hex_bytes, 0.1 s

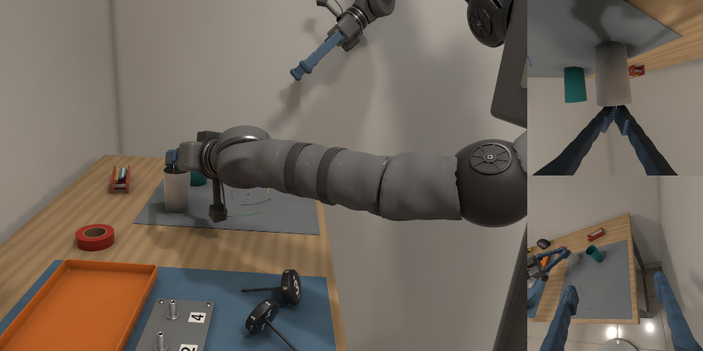R 99 166 1171, -70 67 -25, -8 28 96, 124. L -156 302 866, -56 30 77, -83 -24 -51, 0. Camera 403, 2 35 94, 100 -5 0

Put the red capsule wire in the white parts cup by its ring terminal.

800800800800800800000800800800800800800FFF
